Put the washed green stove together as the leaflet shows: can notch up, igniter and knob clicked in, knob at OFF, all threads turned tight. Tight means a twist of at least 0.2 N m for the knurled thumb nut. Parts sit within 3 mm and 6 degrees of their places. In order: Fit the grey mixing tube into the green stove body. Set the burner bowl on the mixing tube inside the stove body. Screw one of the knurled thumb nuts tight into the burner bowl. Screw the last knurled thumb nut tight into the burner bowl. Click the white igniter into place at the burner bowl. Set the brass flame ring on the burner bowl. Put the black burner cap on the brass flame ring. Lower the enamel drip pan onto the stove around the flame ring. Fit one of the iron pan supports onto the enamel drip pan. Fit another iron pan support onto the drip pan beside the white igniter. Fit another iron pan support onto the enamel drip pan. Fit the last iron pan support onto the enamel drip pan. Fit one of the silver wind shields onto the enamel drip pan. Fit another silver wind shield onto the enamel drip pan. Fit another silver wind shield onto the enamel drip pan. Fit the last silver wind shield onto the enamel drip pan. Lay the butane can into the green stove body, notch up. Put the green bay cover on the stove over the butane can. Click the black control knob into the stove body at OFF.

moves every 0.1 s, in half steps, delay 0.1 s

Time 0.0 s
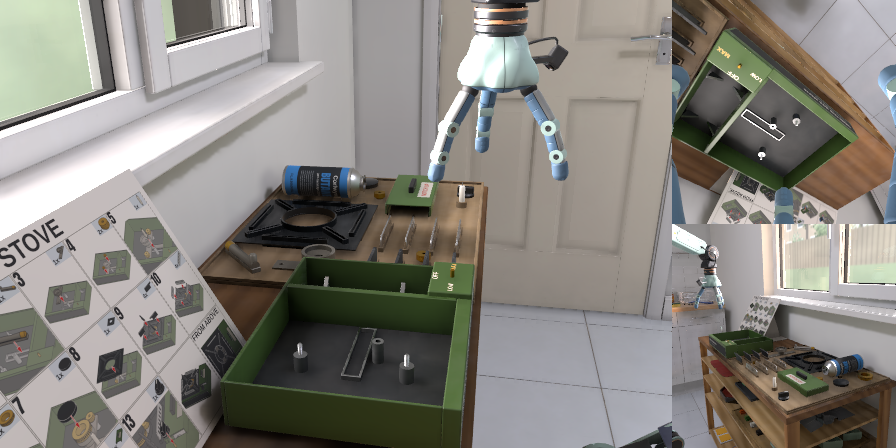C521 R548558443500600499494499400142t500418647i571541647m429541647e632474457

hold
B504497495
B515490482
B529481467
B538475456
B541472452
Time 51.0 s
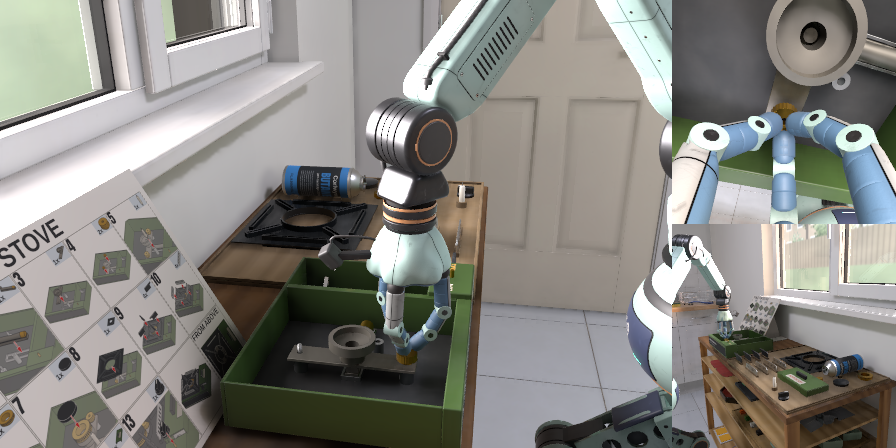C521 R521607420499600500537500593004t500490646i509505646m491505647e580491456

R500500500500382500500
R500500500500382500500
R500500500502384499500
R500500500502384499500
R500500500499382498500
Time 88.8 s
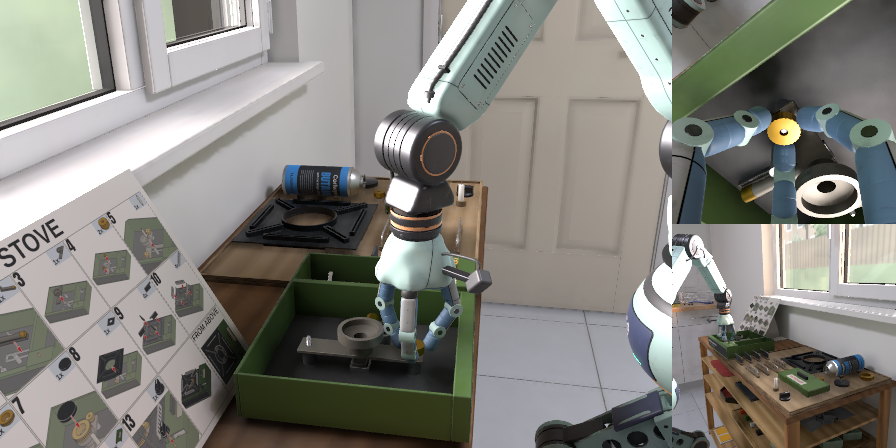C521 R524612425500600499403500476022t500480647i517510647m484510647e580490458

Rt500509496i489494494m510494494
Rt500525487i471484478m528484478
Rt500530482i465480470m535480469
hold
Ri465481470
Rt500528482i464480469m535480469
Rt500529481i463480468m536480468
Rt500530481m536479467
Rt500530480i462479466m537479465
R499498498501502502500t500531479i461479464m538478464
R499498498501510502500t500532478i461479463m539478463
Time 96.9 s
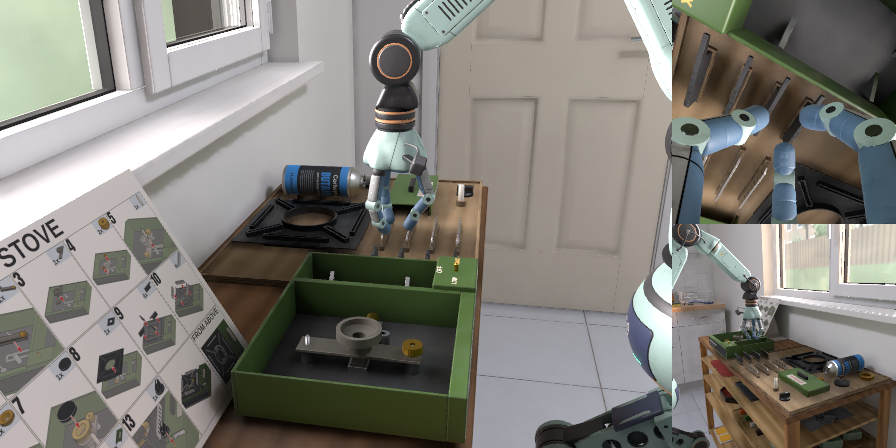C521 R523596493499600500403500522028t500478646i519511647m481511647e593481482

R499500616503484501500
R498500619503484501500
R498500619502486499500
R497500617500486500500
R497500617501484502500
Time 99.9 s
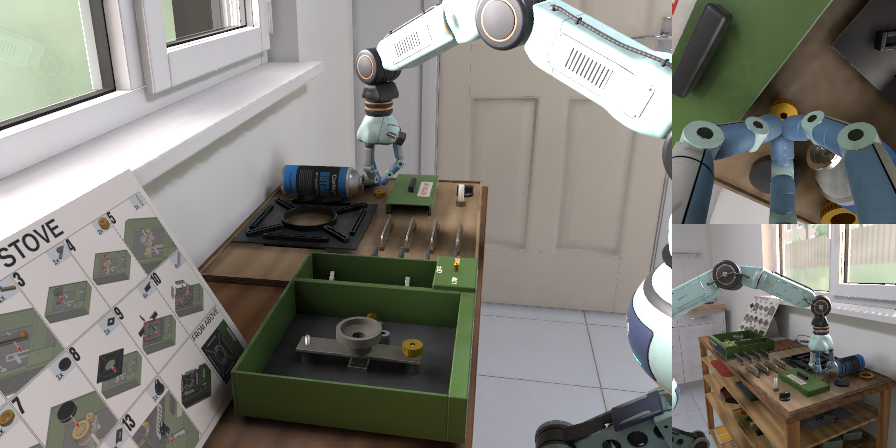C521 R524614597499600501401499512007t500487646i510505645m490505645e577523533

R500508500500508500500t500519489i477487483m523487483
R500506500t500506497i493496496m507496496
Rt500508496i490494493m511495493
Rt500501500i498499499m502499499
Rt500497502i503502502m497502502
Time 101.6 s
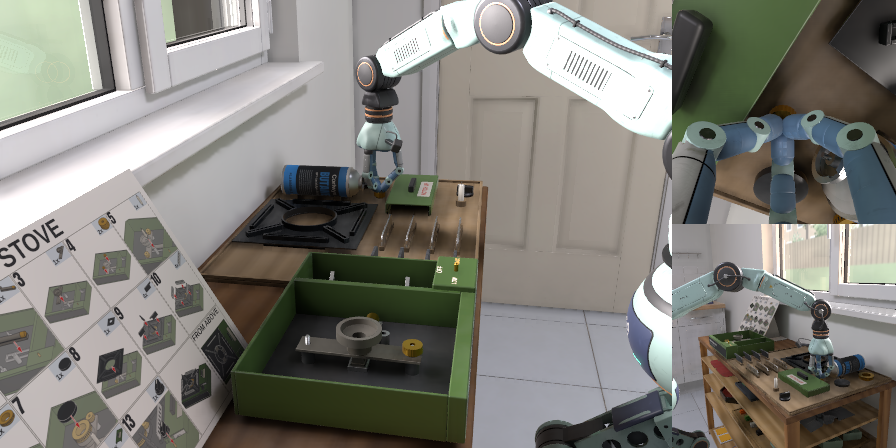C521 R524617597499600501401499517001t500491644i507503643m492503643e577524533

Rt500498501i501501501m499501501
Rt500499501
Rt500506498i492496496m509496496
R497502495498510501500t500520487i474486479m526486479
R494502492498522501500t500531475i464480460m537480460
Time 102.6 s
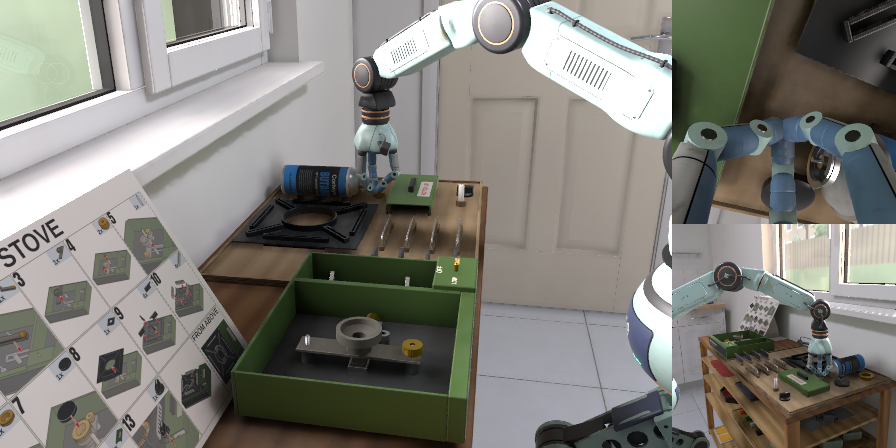C521 R522618594499600500407499537000t500494642i505502642m495502642e576524532

R500500500t500523483i471484472m529484472
R496498495500510500500t500520485i474486475m526486475
R483492479500546500500t500509492i485492487m516492487
R473486468500572500500t500491501i505504500m496504500
R480484477500550500500t500479504i518512505m482512505
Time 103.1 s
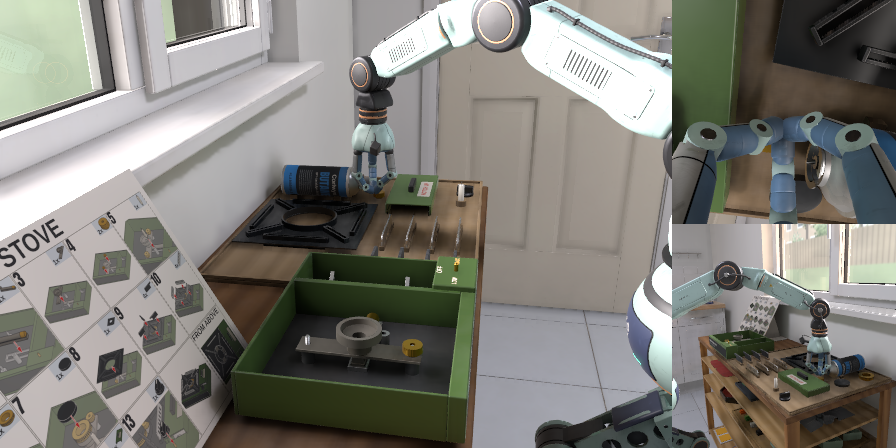C521 R520617591499600500418499557000t500492642i505502642m494502642e575523531

R494484492500516500500t500480504i519513505m481513505
R500486500t500487503i515509504m485509504
R500488500i506503501
R500492500m498501500
Rt500501500
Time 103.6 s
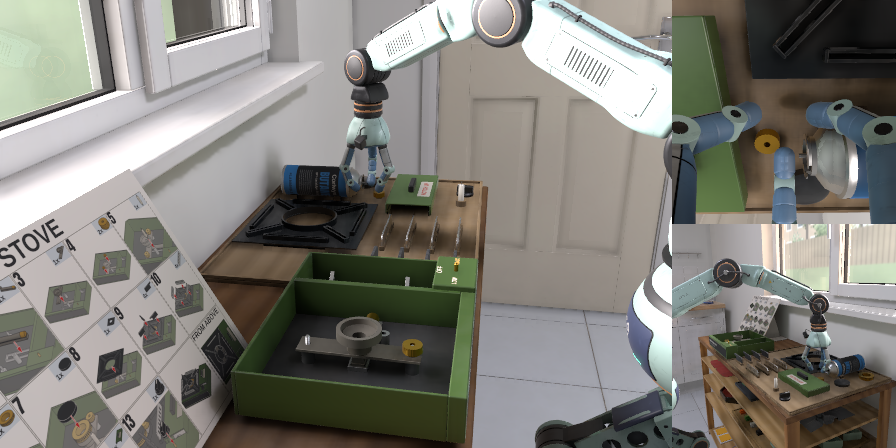C521 R518613589499600500427499569039t500472646i524514646m476514647e575521529

Rm501499500
hold
Ri499499500
Rt500501500m501499500
R501498502t500506500i494496500m506496500
R505498506500496500500t500504499i495497498m506496498
R511498513500492500500t500518492i478487488m523487487
R513498518500486500500t500504500i497498500m504498500
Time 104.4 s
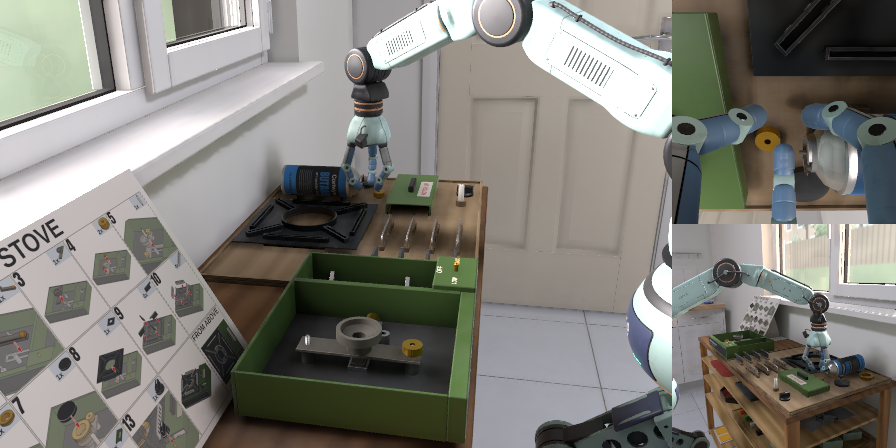C521 R519612590499600500426499568029t500477646i520511646m481511646e575521529

R514500520500480500500
R516502519500476500500t500496504i505503506m494503506
R516504519500478500500t500499501i500500501m500500501
R513506518500482500500t500517491i479488486m521488486
R510508515502486499500t500501500i499499500m501499500
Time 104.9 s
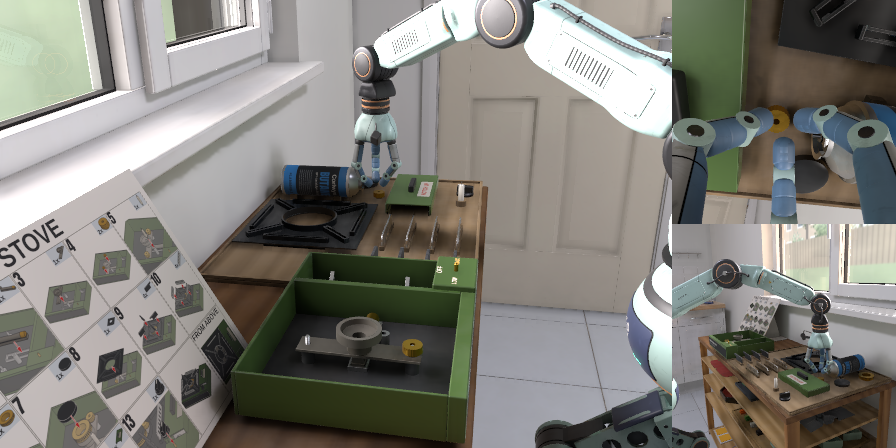C521 R523612595499600500415499553017t500482646i514508646m486508646e577522532

R506508508t500510495i487493492m513493492
R501510502500498500500t500492504i507505505m493505505
R500514500t500495503m493505504
R500514500
R499512498
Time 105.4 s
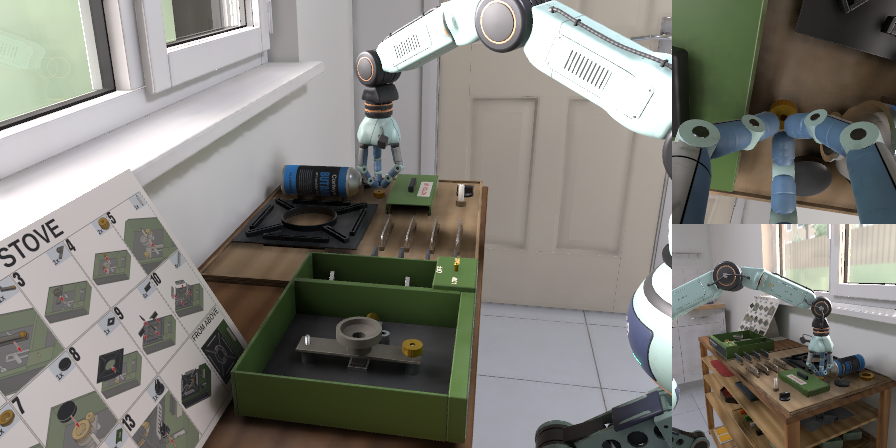C521 R524615597499600500412499548009t500485645i510506645m490505645e577523533

R499510498
R500508500
R500506500
R496502497
R495502494
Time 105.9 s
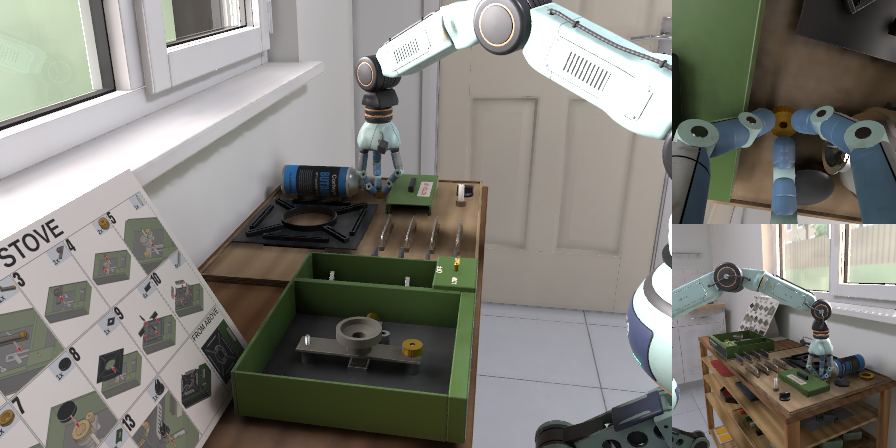C521 R524618597499600500412499548015t500483646i513507646m487508646e577524534

R490502489
R488502484t500501500i501501501
R487502482500504500500
R485502483500510500500
R485502483500520500500
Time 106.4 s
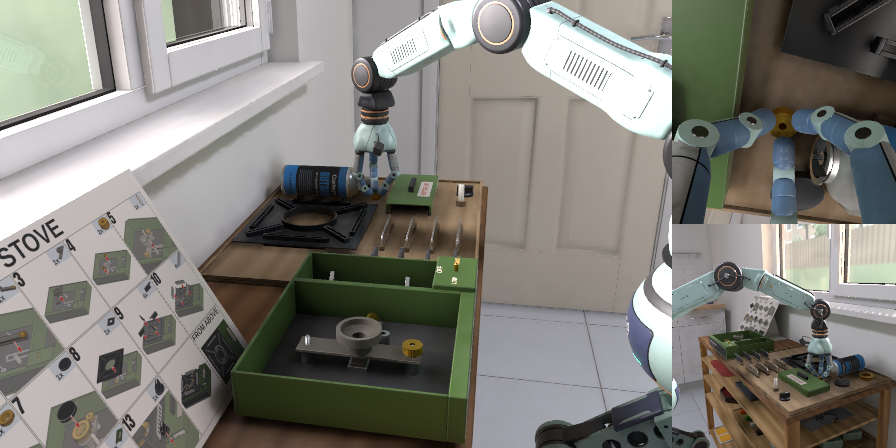C521 R521618593499600501413499549016t500484646i514508647m486508647e575523531

R485502483500528500500
R489502486500530500500
R491502491498526501500
R496502495498516501500
R499502498
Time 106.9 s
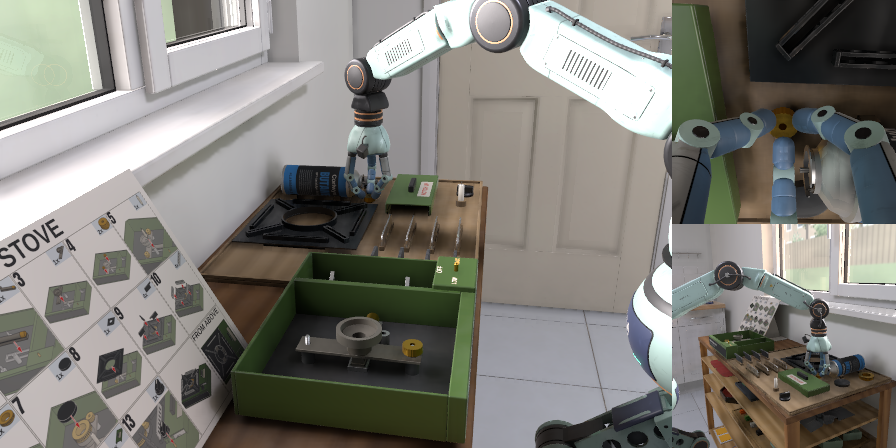C521 R518618590499600501426499567016t500484646i514508647m486508647e574523530

hold
hold
Ri500500499
Rt500492500i506503499m494504500
R500498500t500488500i510506499m490507500
R500494500t500488500i508505500m489507500
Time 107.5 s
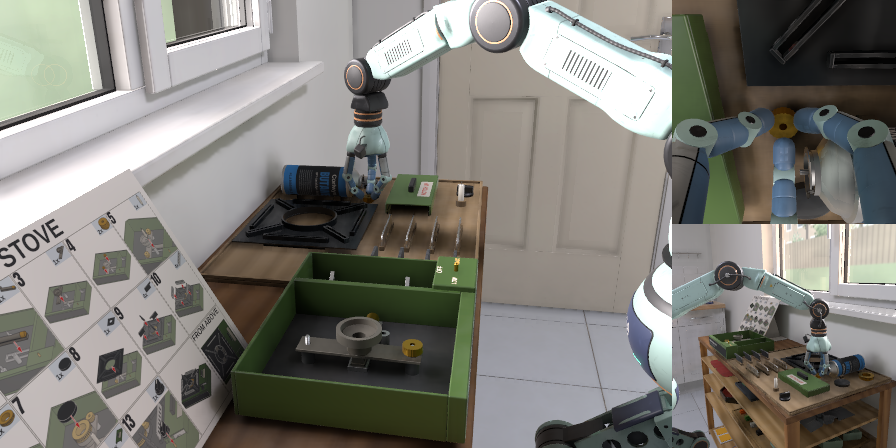C521 R518618590499600500427499569027t500478646i518511646m482511646e574523530

R500486500t500496500i504502501m494503500
R501482502m499500500
R501482502
R500484500t500501500
R500488500m501499500
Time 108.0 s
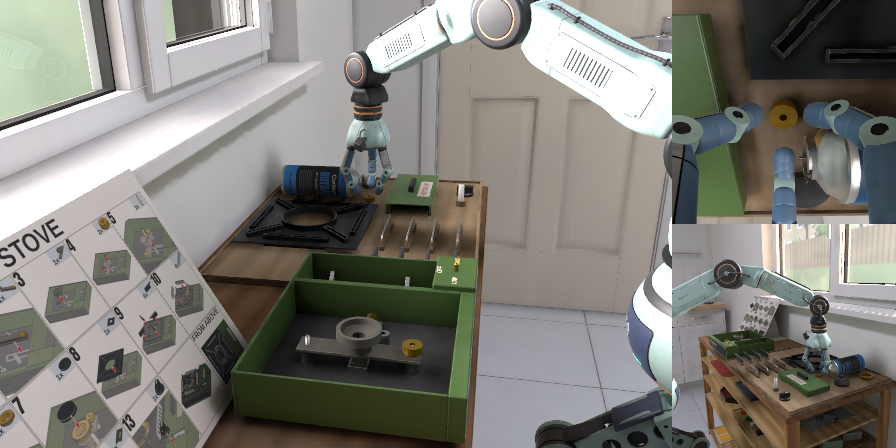C521 R518614590499600500427499569036t500474646i522513647m477514646e575522529

R500492500
hold
hold
hold
R501508502
R501518502
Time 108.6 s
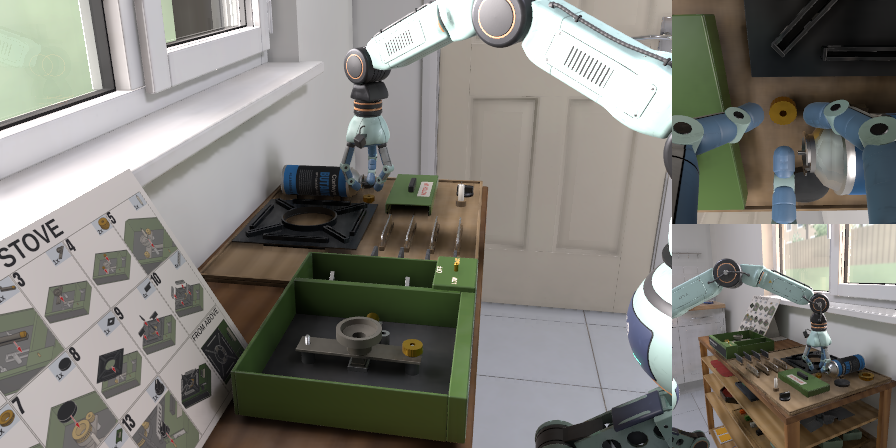C521 R518612590499600500427499569035t500474646i522513647m478513646e575521529

R501526502
R500528500
R500522500
R500514500
R500510500
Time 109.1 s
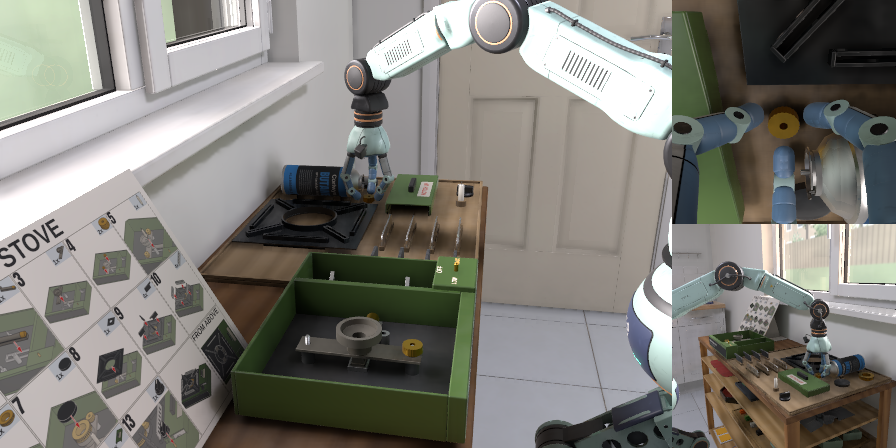C521 R518618590499600500427499569035t500474646i522513647m478513646e574523530

R500508500
hold
hold
hold
Rt500505500i495497500m504498500
hold
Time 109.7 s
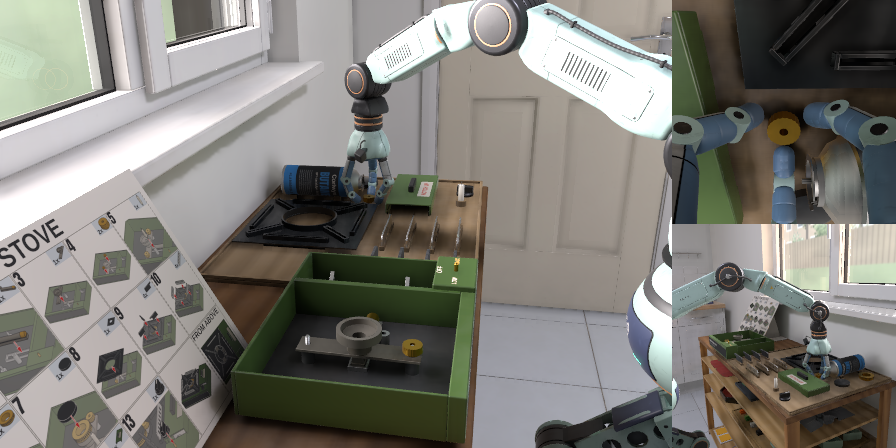C521 R518620590499600500427499569034t500475646i521512647m478513646e574524530

Rt500505500i495497500m504498500
Rt500505500i495497499m504498500
Rt500505500i495497499m504498500
Rt500505500i495497500m504497500
Rt500499500i500500499m504497500
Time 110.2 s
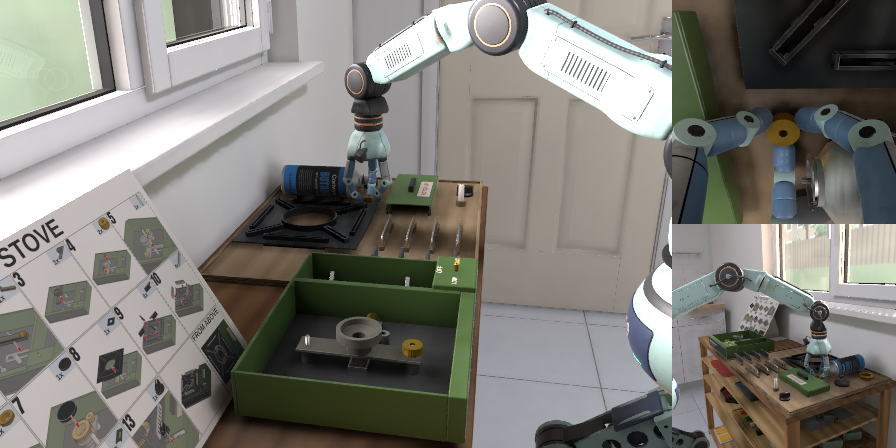C521 R518620590499600500427499569021t500482647i516509647m483510647e574524530

Rt500505498i494496497m505497497
Rt500510495i488493493m511494494
hold
hold
Ri489493494
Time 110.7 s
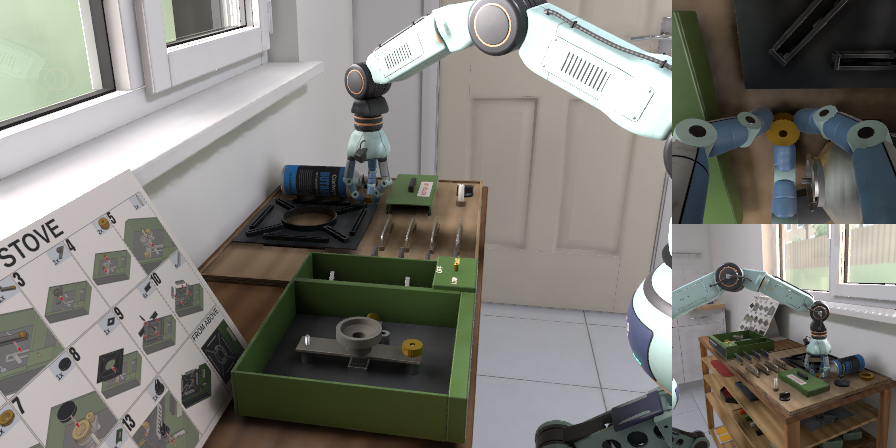C521 R518620590499600500427499569018t500482646i514509646m485509646e574524530

Rm509493495
hold
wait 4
Ri490492495m510494495
hold
hold
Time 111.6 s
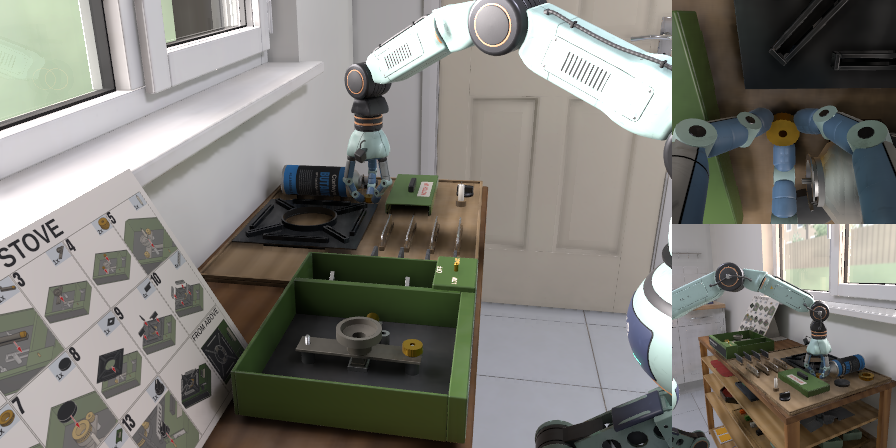C521 R518620590499600500427499569018t500482646i514509646m485509646e574524530

hold
R500490500
R498478496
R497454484
R494434465501500497500
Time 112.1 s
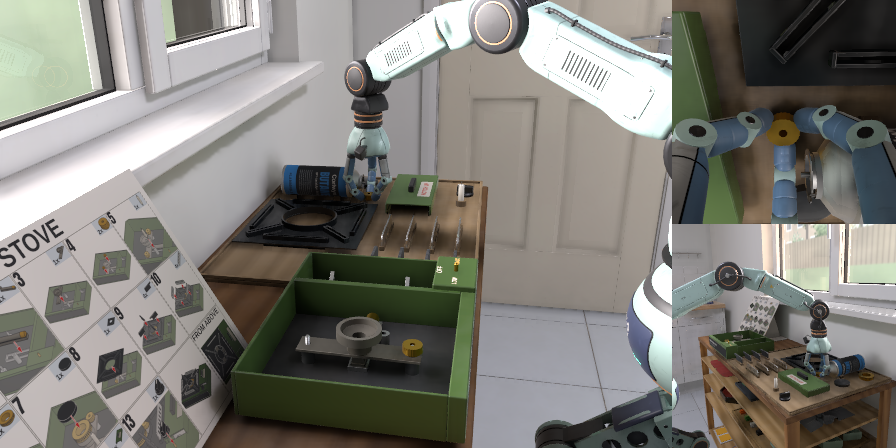C521 R518617589499600500427499569018t500482646i515509646m485509646e574521529

R490432434
R485444410500500500500
R481462398i489491493m510493494
R480474392497502499500t500511495i487491492m511492493
R481486389t500512494i486490491m513491492
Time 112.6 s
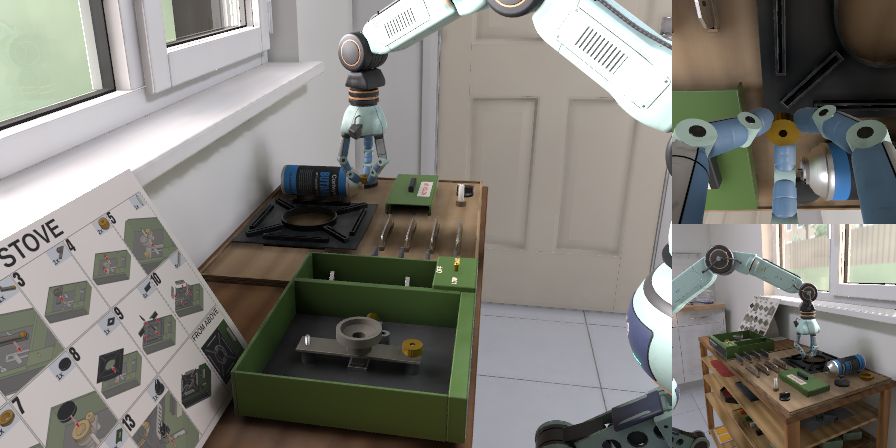C521 R515603571499600501428499569018t500482646i515508646m485509646e576507517

R481492389500502500500t500513493i485490491m513491492
R481496389500502500500t500512494i487491492m511492493
R480498387t500513494i485490492m513491493
R479500388t500511495i488491493m510492494
R479500388498502501500t500513494i486490492m512491493
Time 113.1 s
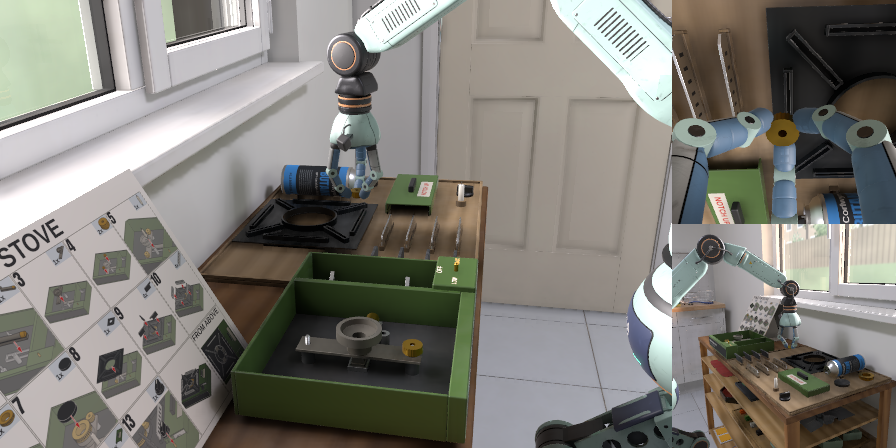C521 R509600540499600501429499570018t500482646i514508646m486509645e577497501

R481500389t500510496i490493495m508493496
R481500389t500511495i489492493m509492495
R480498387499502498500t500510496i490493495m508493496
R480500387
R479500388498502501500
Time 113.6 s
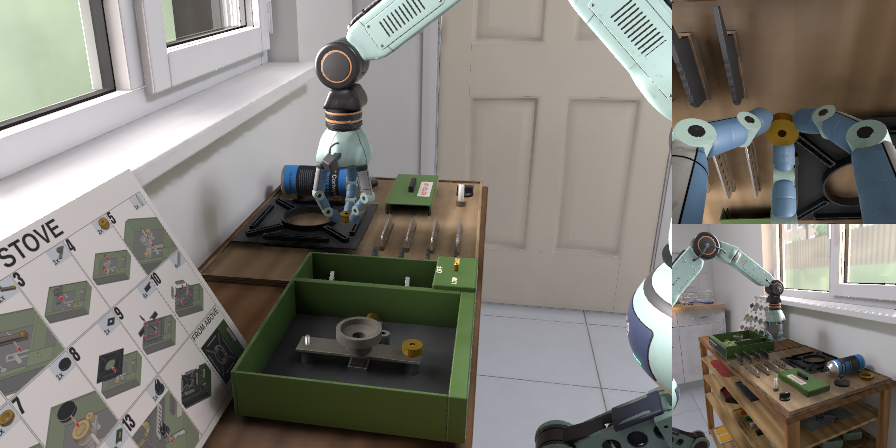C521 R504600509500600501430499571018t500482646i514508646m485508646e577493489

R480500390t500511495i489491493m510493494
R481500389t500510495i491492494m509494495
R480500387t500511495i489491493m510493494
R479500388498502501500t500510496i491492495m508494496
R480502390t500511495i490492494m509493495
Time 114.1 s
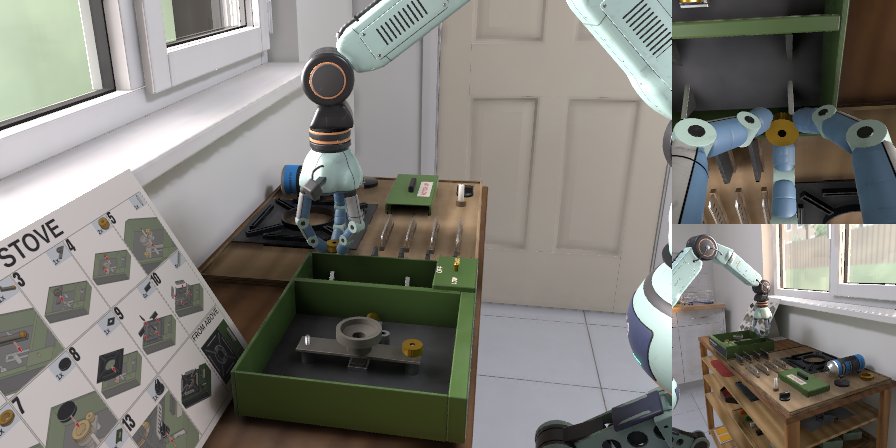C521 R498600477499600500431499572018t500482646i514508646m485508646e574494477

R479502388t500510496i491493495m508494496
R480506390499502498500t500511495i490492494m509493495
R480510392i491493495m508494496
R481516398
R486522416i490492494m509493495
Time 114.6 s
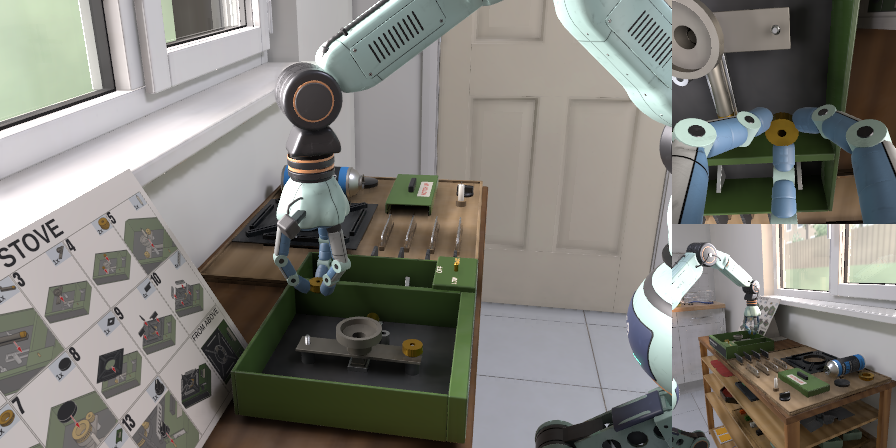C521 R492602444500600500432500573018t500482647i515508646m485508646e567502463

R490528443i491492495m508493496
R495520471
hold
hold
hold
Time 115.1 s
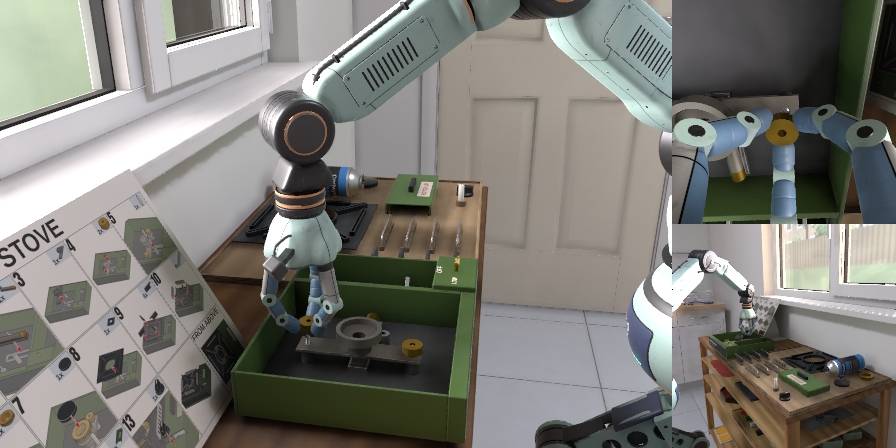C521 R490607433500600500432500573018t500482647i515508646m485508646e565505459

hold
R498504501499502503500
R496506502
R497508504
R499510503
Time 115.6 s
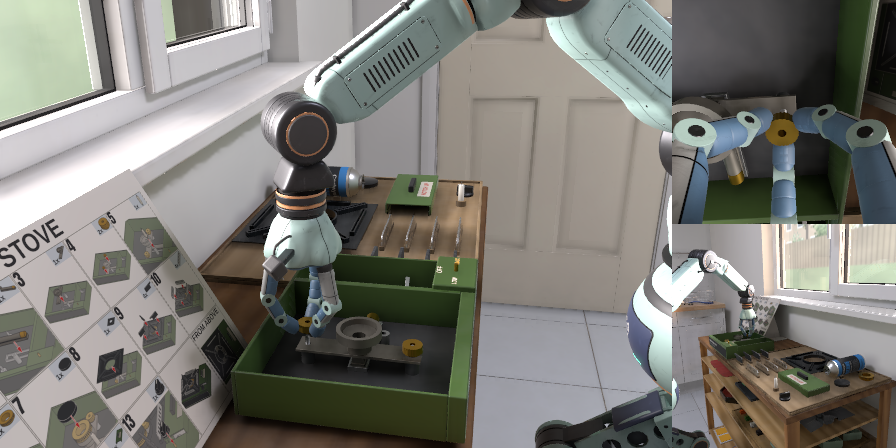C521 R490608433499600499433500574018t500482647i515508646m485508646e565505459

R500510500
R502508499
R500508500
R500510500
R500510500
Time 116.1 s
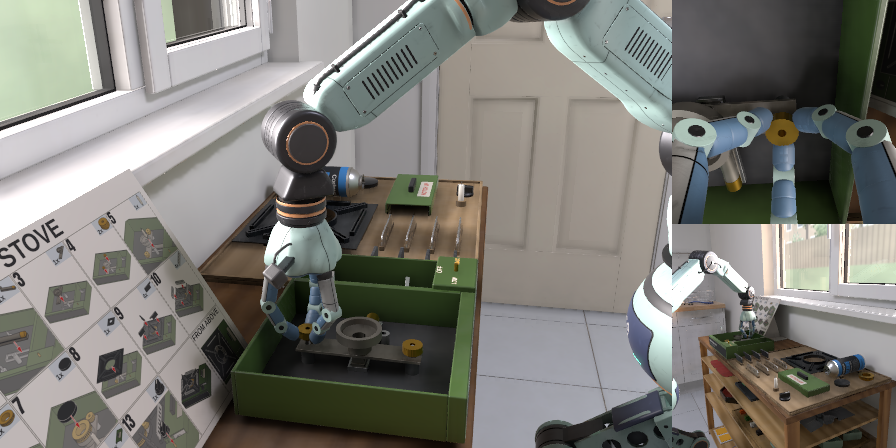C521 R490610434499600499433500574018t500482647i515508646m485508646e564506459

R500508500
R500506500i490492494m508493495
R500500500t500513494i488491493m511492494
Rt500514494i487490492m512491493
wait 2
Rm511491493
hold
Rt500512494i488491493m510492494
Rt500506498i494496498m505496498
Rt500499500i501500500m499500500
Rt500497500i502501500m498501500
Rt500497500i503501500m497501500
hold
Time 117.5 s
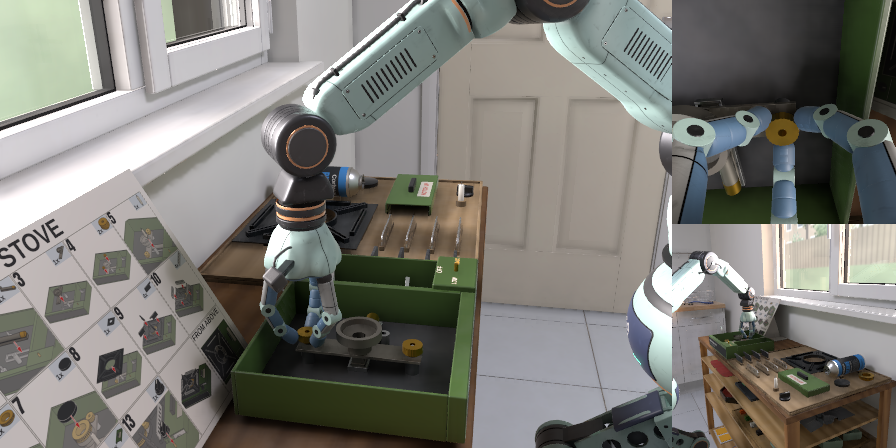C521 R490611434499600499433500574022t500480647i516509647m484509646e563507459

Rm499501500
Ri501501500m499501500
hold
Ri501502500
hold
R500498500
R500496500
R502488499
R502476499
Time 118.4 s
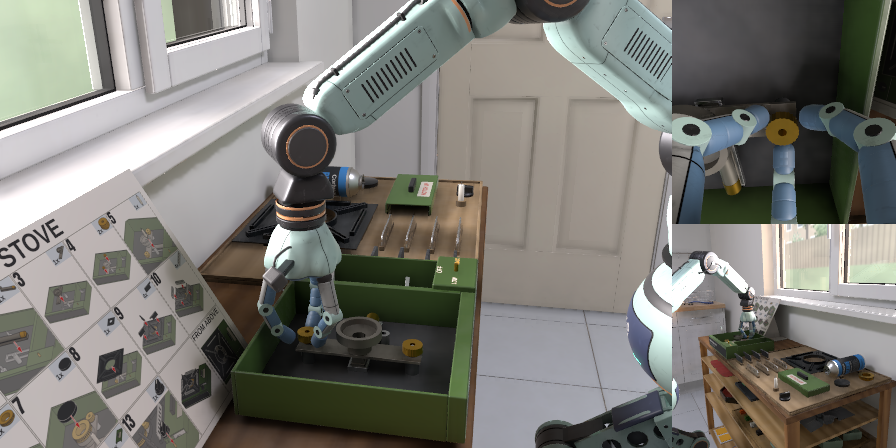C521 R490611434499600499433500574027t500478647i519511647m482511646e563507459

R502478499
hold
hold
R500500500500456500500t500503500i498499500m501499501
R500498500500410500500t500506500i495497500m504498501
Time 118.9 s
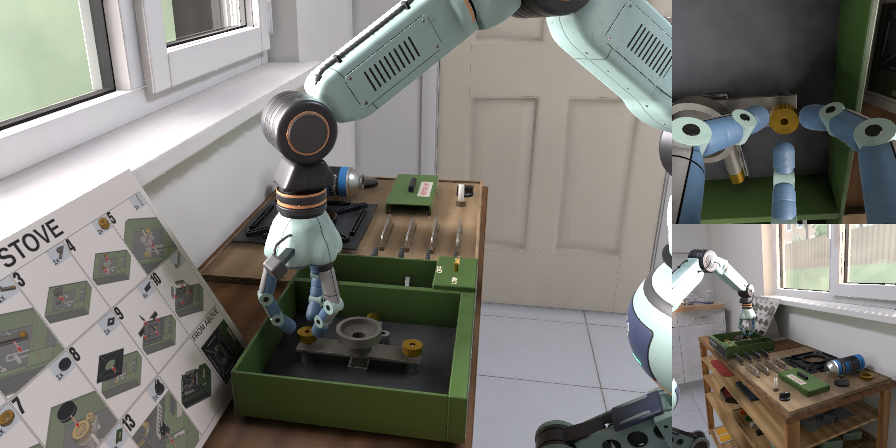C521 R490607433499600499433500574027t500478647i519511647m481511646e565505459

R500500500500394500500m504498500
R500500500500394500500t500506500i495497500m505497500
R500500500500392500500t500506500i495497500m505497500
R500500500500392500500t500505500i495497500m505497500
R500502500500394500500t500501499i498499499m502499499
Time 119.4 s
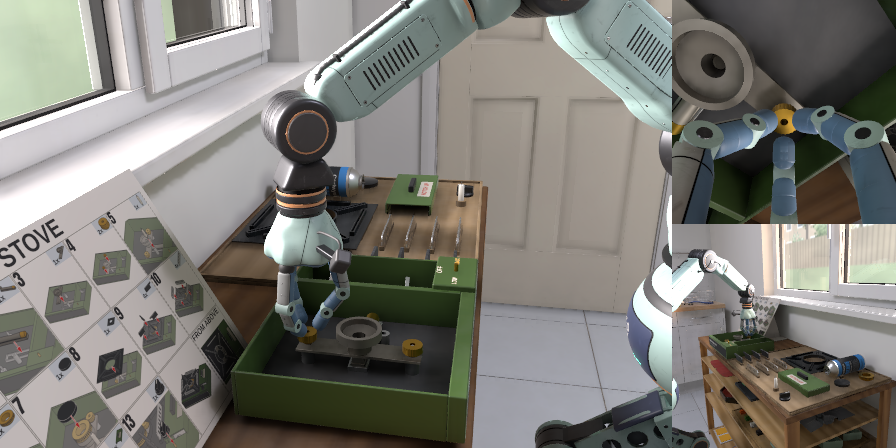C521 R490607433499600499401499489013t500487647i513508647m487508647e565505459

R500500500500392500500t500509495i488493493m512493493
R500500500501392502500t500501499i499499499m502499499
R500500500501394502500t500508496i489494494m511494494
R500500500502394499500t500510495i487493492m513493492
R500500500502392499500i487492492
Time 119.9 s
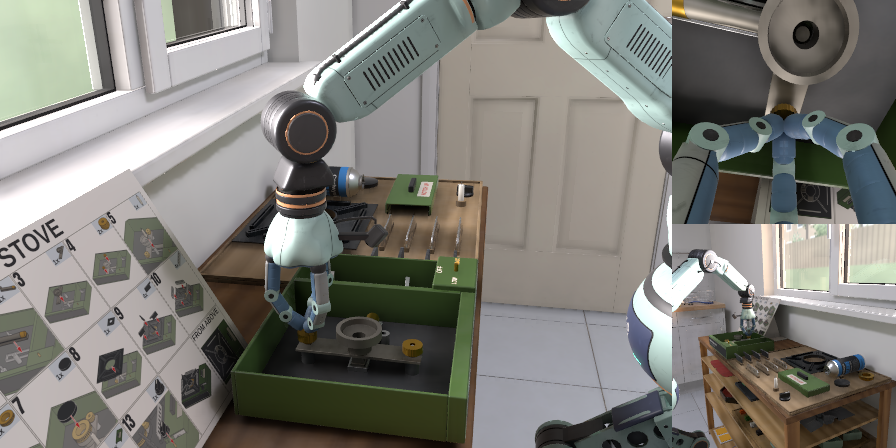C521 R490607433499600499457498410000t500492645i507504644m493504645e565505459

R500500500500394500500t500505498i494496496m507496496
R500500500500392500500t500499501i500500501m500500501
R498500501501394502500i501500500m499500500
R498500501501392502500
R500500500500394500500t500499501i502501501m499501501
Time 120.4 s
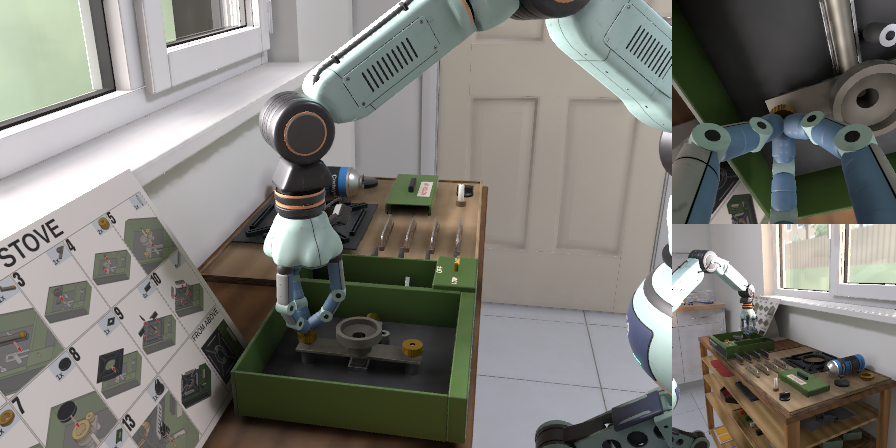C521 R490607433500600500554500416001t500491646i507504645m493504645e564506459

R502500499500392500500i501501502
R500500500500392500500t500499501
R500500500500400500500
R500502500500438500500
R500500500500478500500
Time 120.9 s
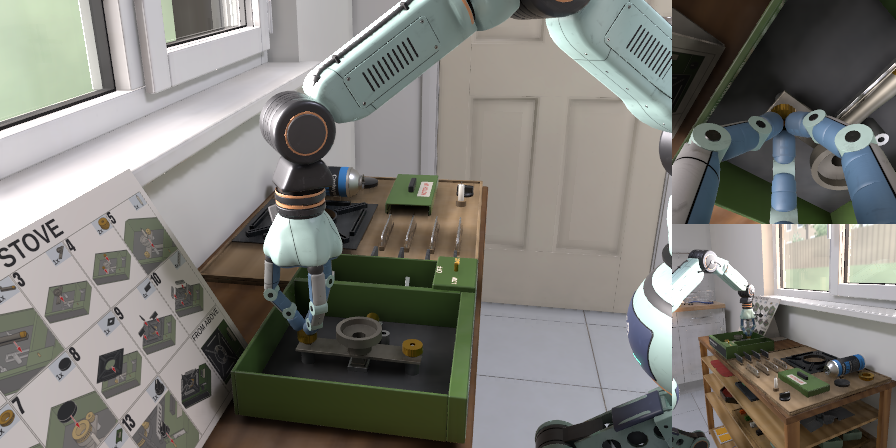C521 R490607433500600500600500499003t500490647i509505647m492505646e564505459

R500500500500496500500
hold
hold
R500506500
R500510500500508500500
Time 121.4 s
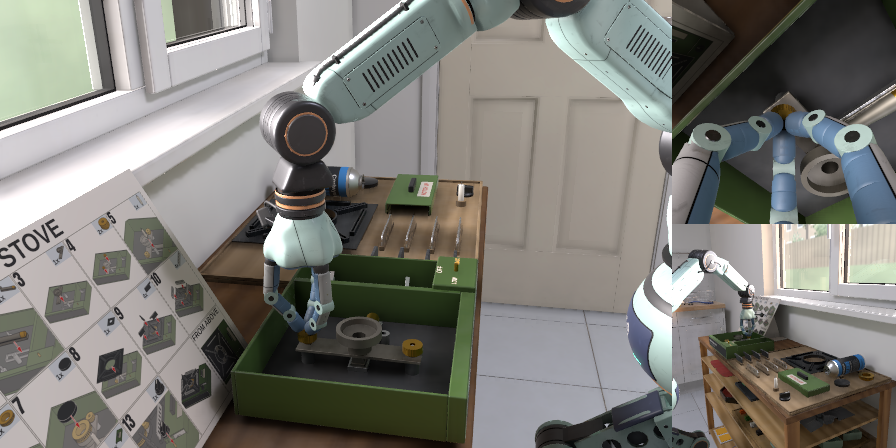C521 R490608433499600500600501509003t500490647i508505647m492505646e564506459

R500510500500550500500
R500510500500594500500
R500510500499614498500t500499500
R500510500499616498500
R500510500499620498500
